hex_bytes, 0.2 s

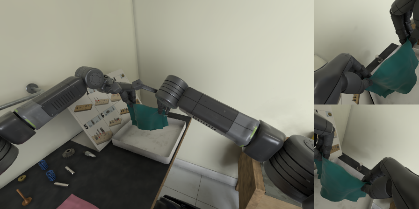R 8 310 512, -20 93 30, 24 -25 94, 0, tips 14 41 125, 22 50 126, 3 49 126, -13 47 121, -28 86 110. L -120 309 568, 16 97 20, -59 25 -76, 0, tips 15 -43 124, 22 -52 126, 3 -48 126, -13 -47 122, -27 -49 110. Base. Head 9 20. Camera 501, -1 48 88, 100 2 0

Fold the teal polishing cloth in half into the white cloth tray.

7D588D83A7FB7F67C5FFF8008008008008008008008008008008008008008008007CD76E84F80277D8B4FFF800800800800800800800800800800800800800800800800800800800800
